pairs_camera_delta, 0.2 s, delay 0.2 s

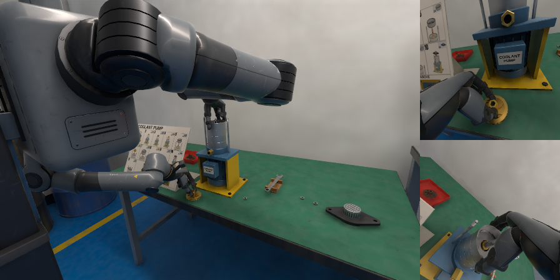R 24 -70 854, 13 97 22, 56 -26 79, 78, tips 18 1 124, 28 96 125, 6 95 125, -14 43 56. L -77 216 837, 48 85 20, -11 29 -95, 6, tips 16 -30 123, 25 -59 125, 6 -45 64, -14 -43 56. Base. Camera 456, -8 -96 -27

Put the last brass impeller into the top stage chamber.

R: position x=-1 y=+0 z=+6 rotation rx=+0.0 ry=+0.1 rz=+0.0 grip=-15 thumb thumb_x=-1 thumb_y=+11 thumb_z=+1 index index_x=+0 index_y=-4 index_z=+1 middle middle_x=+0 middle_y=-5 middle_z=+0 ring ring_x=+0 ring_y=+0 ring_z=+0 | L: position x=+0 y=+0 z=+0 grip=-6 thumb thumb_x=+4 thumb_y=-14 thumb_z=-4 index index_x=-1 index_y=+13 index_z=-5 middle middle_x=+0 middle_y=+0 middle_z=+0 ring ring_x=+0 ring_y=+0 ring_z=+0
